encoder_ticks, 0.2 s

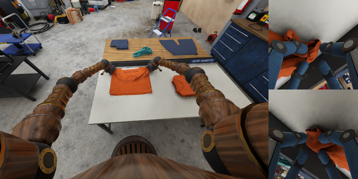R joints 31 71 -102 51 59 -37 -52, 1001 -304 47, 59 0 -81, 0 100 0, 41, tips 0 -31 178, 29 0 178, 0 29 178, -30 0 178. L joints 25 66 -93 51 48 -44 -47, 1001 216 46, 58 1 -81, 0 100 1, 41, tips 0 32 178, 29 0 178, 0 -29 178, -29 0 178. Torso joints 433. Base. Head -5 55. Camera 112 -7 846, 57 -5 -82, -9 -100 0
2396,2853,889,2624,2717,1623,1458,41,0,-31,178,29,0,178,0,29,178,-30,0,178,2329,2804,994,2631,2588,1547,1514,41,0,32,178,29,0,178,0,-29,178,-29,0,178,433,0,0,2048,1992,2673

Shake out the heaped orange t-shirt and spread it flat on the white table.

2396,2853,889,2624,2716,1623,1458,46,0,-33,178,33,0,179,0,32,179,-33,-1,179,2329,2804,994,2631,2588,1547,1515,47,0,33,179,32,0,179,0,-33,179,-33,0,179,433,0,0,2048,1990,2673
